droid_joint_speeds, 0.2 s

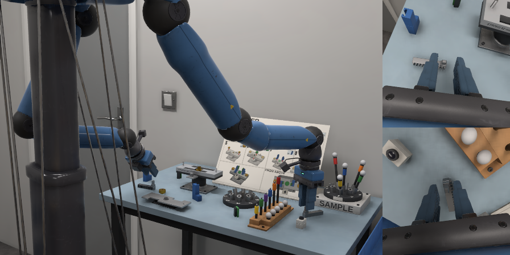R joints 9 31 53 0 -84 8, 601 -302 45, 0 1 -100, 31 95 0, 26. L joints -15 -34 117 -33 -49 -130, 362 234 77, 66 25 -71, 35 -94 0, 29. Torso joints 817. Base. Camera -596 -1072 549, 65 73 -18, 75 -66 1

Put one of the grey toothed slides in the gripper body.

[0.00, 0.03, -0.16, 0.00, 0.14, 0.00, 0.72, 0.00, -0.01, 0.00, 0.00, 0.01, 0.00, 0.69, 0.000, 0.000, 0.000, 0.00]
